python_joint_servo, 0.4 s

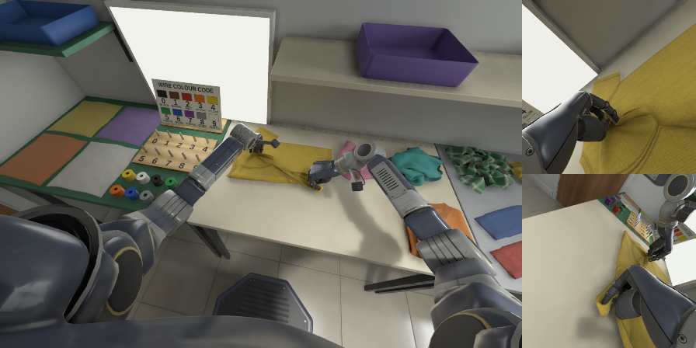R joints 34 52 -72 61 85 -73 -75, 525 -116 774, 0 1 -100, 1 100 1, 0, tips 2 53 116, 19 38 117, 7 46 63, -10 43 56, -22 42 51. L joints 20 42 -49 65 13 -60 28, 641 141 783, 2 0 -100, -100 0 -2, 0, tips 16 -57 117, 29 -53 124, 4 -58 126, -12 -52 121, -28 -54 109. Torso joints 561. Base. Head 11 55. Camera 105 14 1411, 56 11 -82, 20 -98 0
right.servo_j([0.599, 0.912, -1.249, 1.059, 1.486, -1.266, -1.310])
right.gripper.move(0.000)
right.move_thumb(0.002, 0.053, 0.116)
right.move_index(0.019, 0.038, 0.117)
right.move_middle(0.007, 0.046, 0.063)
right.move_ring(-0.010, 0.043, 0.056)
right.move_little(-0.022, 0.042, 0.051)
left.servo_j([0.341, 0.727, -0.863, 1.139, 0.235, -1.048, 0.489])
left.gripper.move(0.000)
left.move_thumb(0.016, -0.057, 0.117)
left.move_index(0.029, -0.053, 0.124)
left.move_middle(0.004, -0.058, 0.126)
left.move_ring(-0.012, -0.052, 0.121)
left.move_little(-0.028, -0.054, 0.109)
torso.move(0.561)
base.move(0.000, 0.000, 0.000)
head.move(0.197, 0.958)

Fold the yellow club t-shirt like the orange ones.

right.servo_j([0.604, 0.921, -1.248, 1.076, 1.483, -1.279, -1.290])
right.move_thumb(0.019, 0.076, 0.103)
right.move_index(0.023, 0.021, 0.104)
left.servo_j([0.369, 0.730, -0.868, 1.215, 0.257, -1.115, 0.467])
left.move_thumb(0.020, -0.078, 0.103)
left.move_index(0.020, -0.036, 0.115)
left.move_middle(0.005, -0.045, 0.119)
left.move_ring(-0.012, -0.053, 0.121)
